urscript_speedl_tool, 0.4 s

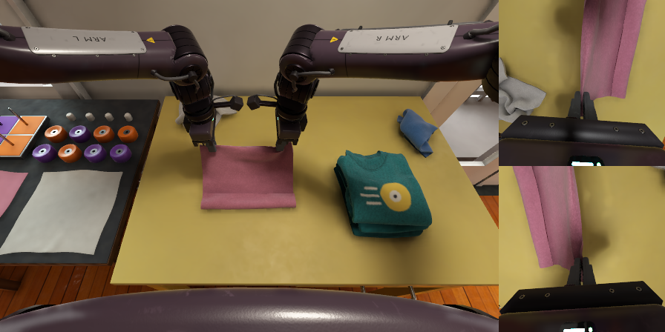R 85 518 414, -7 100 2, 0 -2 100, 4. L -103 517 410, 8 100 3, 0 3 -100, 4. Base. Head 0 56. Camera 1417, 0 83 55, 100 0 0

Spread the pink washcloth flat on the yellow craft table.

speedl(in_tool([0.009, 0.000, -0.137, -0.11, 0.00, -0.01]), a=5) # right
rq_move(255) # right
speedl(in_tool([0.011, -0.005, -0.137, 0.10, 0.00, 0.01]), a=5) # left
rq_move(255) # left
set_base([0.000, 0.000, 0.000])
set_head([0.00, 0.00])
